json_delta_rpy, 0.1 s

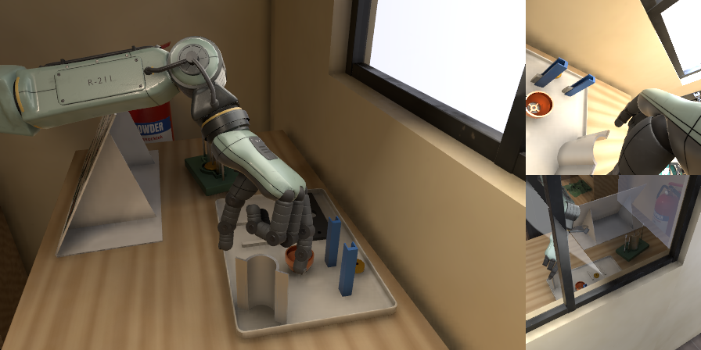R 694 -213 930, -22 -27 -94, 78 -63 0, 64, tips 20 0 149, 19 112 150, 8 53 90, -13 49 80. Camera 590 -630 1289, 21 85 -49, 97 -24 0

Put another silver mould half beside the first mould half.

{"arm": {"position": {"x": 0.5, "y": -0.2, "z": -4.2}}}
